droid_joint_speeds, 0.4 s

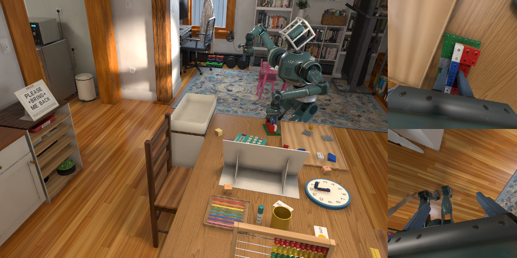R joints -7 129 31 122 -47 85 -136, 321 -266 1054, 0 0 -100, 0 -100 0, 110. L joints 92 67 -105 93 -88 80 97, 449 398 803, -6 0 -100, 95 -32 -5, 24. Torso joints 301. Base. Camera 1613 1901 1768, -30 -82 -49, -94 34 1

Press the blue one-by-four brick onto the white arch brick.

[-0.01, 0.00, 0.00, 0.00, 0.00, 0.00, 0.00, 0.00, 0.01, 0.01, 0.01, 0.01, 0.00, 0.02, 0.00, 0.80, 0.001, 0.000, 0.000, 0.000]
